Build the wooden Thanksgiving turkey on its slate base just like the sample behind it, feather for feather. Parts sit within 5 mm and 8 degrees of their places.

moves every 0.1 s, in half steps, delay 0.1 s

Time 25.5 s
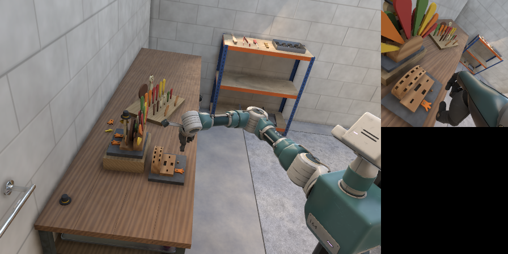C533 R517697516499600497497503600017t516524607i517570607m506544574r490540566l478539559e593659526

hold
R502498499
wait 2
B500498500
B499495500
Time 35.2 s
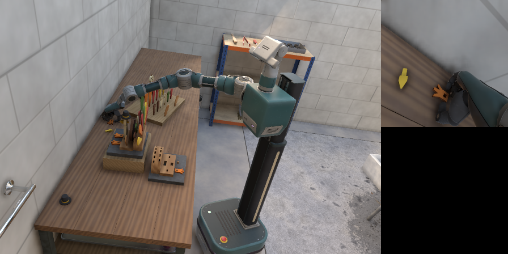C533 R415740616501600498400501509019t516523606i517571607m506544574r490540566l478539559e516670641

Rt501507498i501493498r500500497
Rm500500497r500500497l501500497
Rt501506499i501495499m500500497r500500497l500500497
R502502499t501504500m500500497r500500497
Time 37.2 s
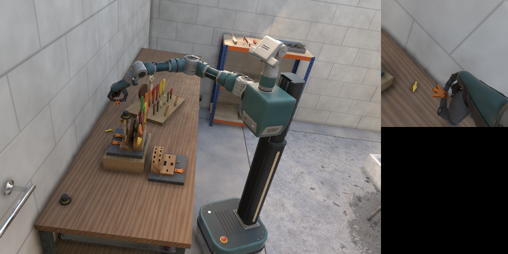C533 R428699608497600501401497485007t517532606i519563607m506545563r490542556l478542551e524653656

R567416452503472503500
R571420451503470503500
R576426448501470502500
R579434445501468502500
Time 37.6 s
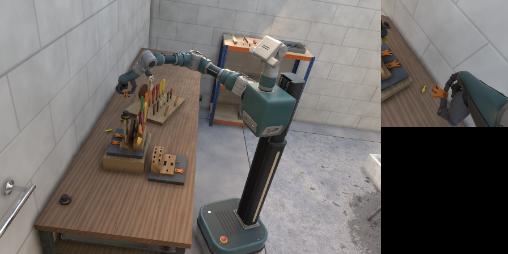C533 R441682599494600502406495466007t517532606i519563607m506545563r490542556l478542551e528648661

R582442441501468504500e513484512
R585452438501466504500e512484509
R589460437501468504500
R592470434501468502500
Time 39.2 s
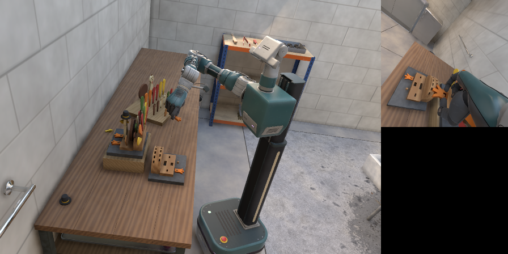C533 R506684550483598491467486407007t517532606i519563607m506545563r490542556l478542551e526649659

R545592454497476503500e479534471
R539596457497478503500
R529600460497480503500
R521602462498484501500t503515493i501485492r500501500
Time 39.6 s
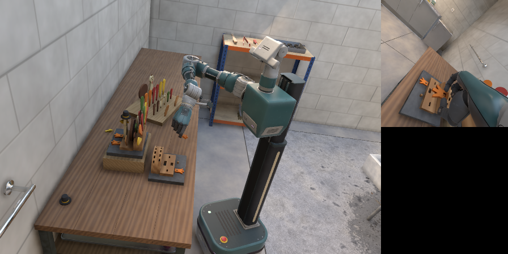C533 R515703540483598487483484403007t517532606i519563607m506545563r490542556l478542551e521655652

R510600470498486501500
R502588476498488501500
R498568485
R496546491
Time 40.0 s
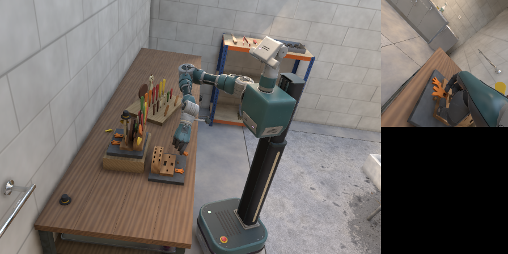C533 R517722534484597484494483402007t519532607i518562607m506545563r490543556l478542551e518667646

R497526495
hold
hold
hold
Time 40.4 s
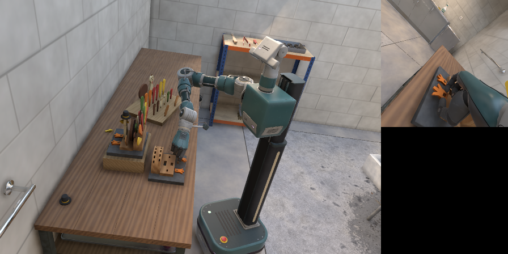C533 R516729533484597483495482402007t519532607i518562607m506545563r490543556l478542551e518671645

hold
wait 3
R500510494503486495500e490472489
R494518492505474489500
R492514492
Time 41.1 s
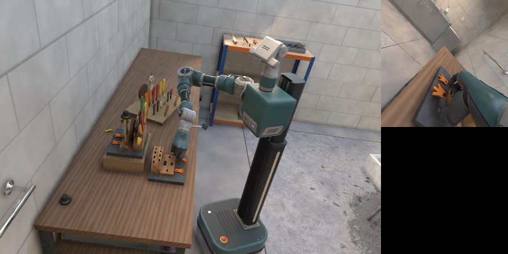C533 R516730532487598484500484401007t519532607i518562607m506545563r490543556l478542551e518669644

R497510495501492496500
R503506497t500515492i503486491
R499502496
R496500493
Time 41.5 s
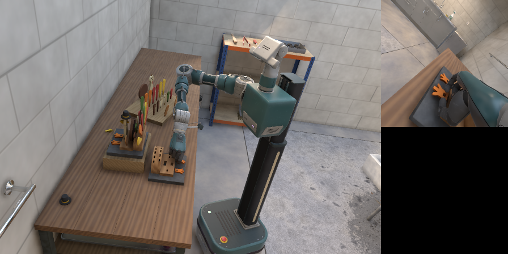C533 R515732531491598484506484401007t519532607i518562607m506545563r490543556l478542551e516665641

R496502493
R499502496508500492500
R499502496515500483500
R501502496520500480500
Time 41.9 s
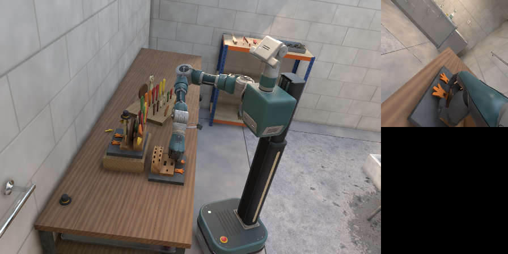C533 R514733531496599489505489401007t519531607i518562607m506545563r490543556l478542551e514663638

R502502499518500480500
R502504499517500482500
R504502501514500485500
hold
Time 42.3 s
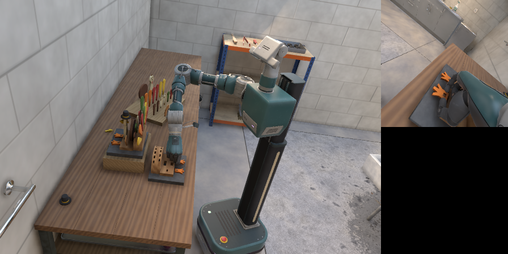C533 R515733531508600499504499400007t519531606i518562607m506545563r490543556l478542551e513662634

hold
hold
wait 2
R502504499
R502508499
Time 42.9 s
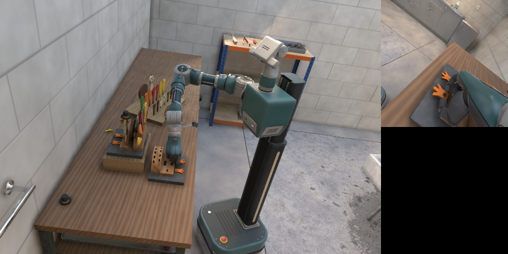C533 R515733531510600501504501400007t519532606i518562607m506545563r490543556l478542551e512661633

R502510499
R502510499t499512494i502489494
R502510501t500504498i501496498
Rt500499500i500501500
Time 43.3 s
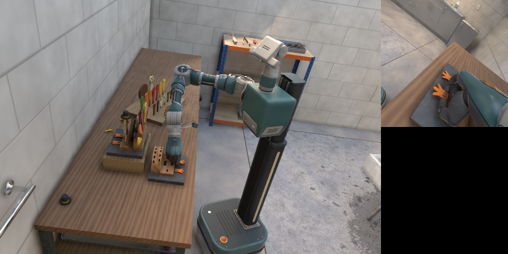C533 R515734531510600501504501400007t519531606i518562607m506545563r490543556l478542551e512662632

Rt500498500
Rt499497501i499502500
Rt499497500i500502500
Rt498494501i499505500m500500502r500499501l500499501
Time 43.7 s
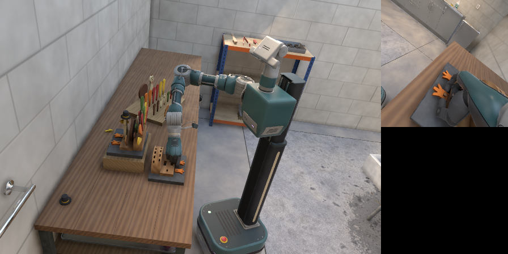C533 R515735531510600501504501400010t520530607i518564607m506545563r490543556l478542551e512662632

Rt497493501m500500503r500498504
Rm500499509l501498505
Rt497496499m500499507r500499507l501499504
R501502498t497498499m500500511l501498504
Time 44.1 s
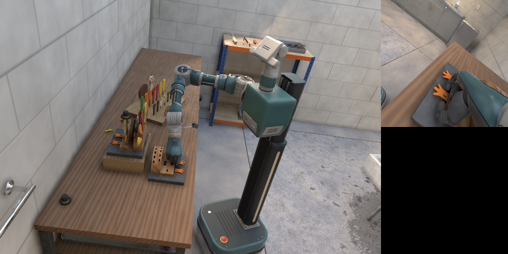C533 R515735531510600501504501400018t518523607i517569607m506544568r490541560l478540554e512662632

Rt497500499m500500509r500500504l500500504
Rm500501508r500500502l500500504
Rt498502499m500502505r500500502l500500502
Rm500502504l500500501
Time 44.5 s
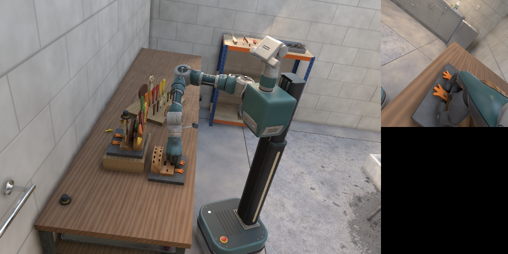C533 R515735531510600501504500400018t517523606i517569607m506543577r490541566l478539559e512662632

Rt498502499
R499494498t498502500i500500501
R501478498t498502500m499501503
R501462498500500500500t498502500
R500454500t498502500m500501498e500474506
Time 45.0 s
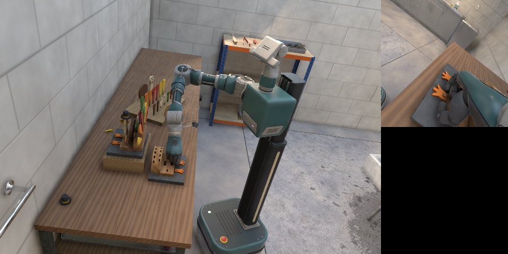C533 R515732531510600501504501400017t516524606i517569608m506544579r490541566l478539559e513662633

R502460501t501500500m500501496
R502470499
R502482499m500499498
Rm500499499
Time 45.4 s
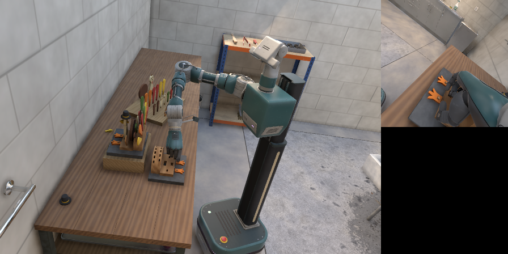C533 R515725531510600501504500400017t516525606i517569608m506545576r490541566l478539559e513657634

Rm500499499
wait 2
R504496499
R504488499e500490500
R502478499e500480500
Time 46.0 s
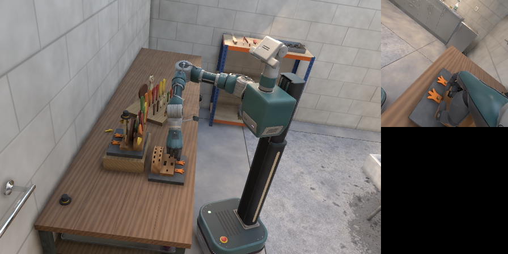C533 R515724532510600501504501400017t516525606i517569608m506544575r490541566l478539559e513657634

R502468499e500468500
R502460499e500462500
R502448499e500450500
R502440499e499446502
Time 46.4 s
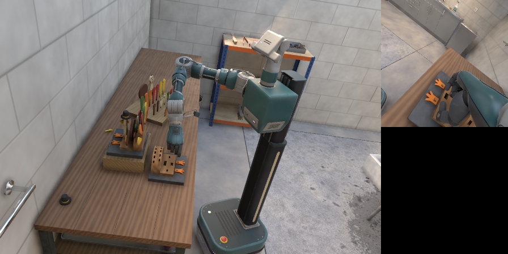C533 R515717532510600501504500400017t516525606i517569608m506544575r490541566l478539559e513651634

R502436499e499444502
R502442499e499450502
R502446499e499452502
R502452499e500454500
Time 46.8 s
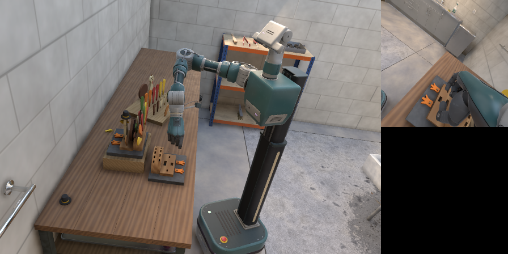C533 R515705532510600501504500400017t516525606i517569608m506544575r490541566l478539559e513640634

R502450499e500454500
R504452499e500454500
R504452499e500454500
R502450499e500452500
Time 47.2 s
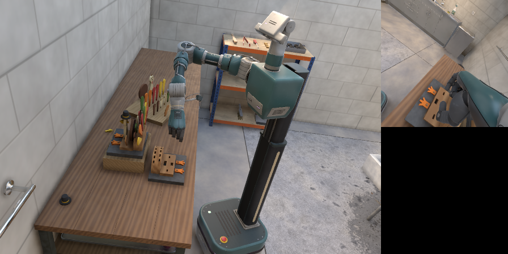C533 R515696532510600501504500400017t516525606i517569608m506544575r490541566l478539559e513630634

R502450499e500452500
R502450499e500452500
R504450499e500452500
R502448499e500452500
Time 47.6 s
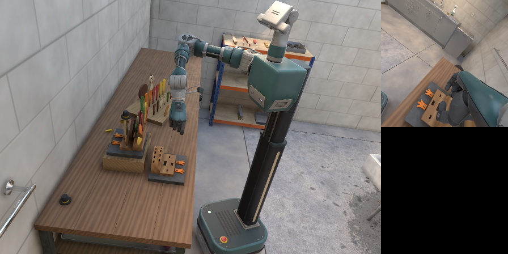C533 R515686532510600501504500400017t516525606i517569608m506544575r490541566l478539559e513620634

R502450499e500452500
R502450499e500452500
R504454499e500454500
R504462499e500458500
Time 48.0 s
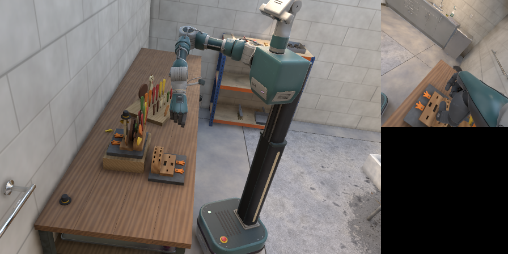C533 R515676532510600501504500400017t516525606i517569608m506544575r490541566l478539559e513610634

R504474499e500470500
R502484499e500482500
hold
hold
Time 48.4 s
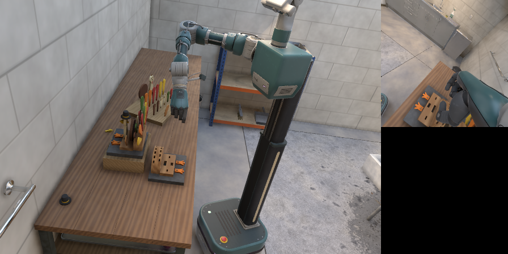C533 R515671532510600501504500400017t516525606i517569608m506544575r490541566l478539559e513603634

hold
Rt501500501i500501501
Rt501496507i500507509m500500508
Rt501483517i501521517m499510531
Rt500472516i504530514m499538546
